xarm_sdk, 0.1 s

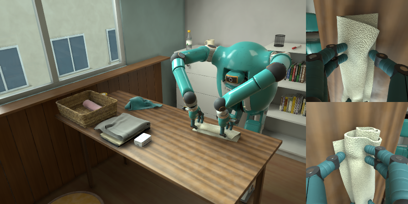R 445 -80 801, -44 -2 -90, -90 -5 44, 36, tips 0 -31 145, 12 22 147, -12 22 147. L 429 103 803, -45 -2 -89, 89 5 -45, 40, tips 0 31 145, 12 -25 147, -12 -25 147. Base. Camera 1610 655 1557, -66 -63 -40, -67 74 -6
right.set_servo_cartesian([445.4, -79.9, 800.6, 154.0, -0.1, -86.9])
right.set_gripper_position(241)
right.move_thumb(0.0, -31.1, 145.2)
right.move_index(11.5, 21.5, 146.6)
right.move_middle(-11.5, 22.0, 146.9)
left.set_servo_cartesian([429.0, 103.2, 802.8, -153.5, -0.2, 93.1])
left.set_gripper_position(267)
left.move_thumb(0.0, 31.2, 145.2)
left.move_index(11.5, -25.5, 146.9)
left.move_middle(-11.5, -25.5, 147.0)
base.move(0.0, 0.0, 0.0)

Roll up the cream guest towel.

right.set_servo_cartesian([449.9, -79.4, 800.0, 163.1, -0.1, -86.9])
right.set_gripper_position(341)
right.move_thumb(0.0, -34.3, 145.0)
right.move_index(11.5, 33.3, 146.7)
right.move_middle(-11.5, 33.0, 146.9)
left.set_servo_cartesian([434.7, 102.9, 801.2, -162.5, -0.1, 93.2])
left.set_gripper_position(344)
left.move_thumb(0.0, 34.6, 145.4)
left.move_index(11.5, -33.3, 146.7)
left.move_middle(-11.5, -33.5, 146.0)
base.move(0.0, -0.2, 0.0)
